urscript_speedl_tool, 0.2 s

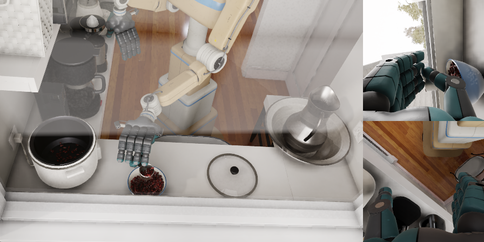R -182 1123 1434, 0 100 0, 69 0 -72, 156, tips 0 -96 181, 43 93 184, 14 93 184, -14 93 184, -43 93 184. L -47 1013 665, -17 -1 -99, 11 99 -3, 0, tips 0 11 177, 43 -8 183, 14 -8 183, -14 -8 183, -43 -8 183. Camera 1166, 9 76 64, 99 -12 0

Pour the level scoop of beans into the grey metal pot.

speedl(in_tool([0.000, 0.000, 0.000, 0.00, 0.00, 0.00]), a=5) # right
rq_move(0) # right
set_thumb([0.000, 0.000, 0.000]) # right
set_index([0.000, 0.000, 0.000]) # right
set_middle([0.000, 0.000, 0.000]) # right
set_ring([0.000, 0.000, 0.000]) # right
set_little([0.000, 0.000, 0.000]) # right
speedl(in_tool([0.000, 0.000, 0.000, 0.00, 0.00, 0.00]), a=5) # left
rq_move(255) # left
set_thumb([0.000, 0.000, 0.000]) # left
set_index([0.000, 0.000, 0.000]) # left
set_middle([0.000, 0.000, 0.000]) # left
set_ring([0.000, 0.000, 0.000]) # left
set_little([0.000, 0.000, 0.000]) # left
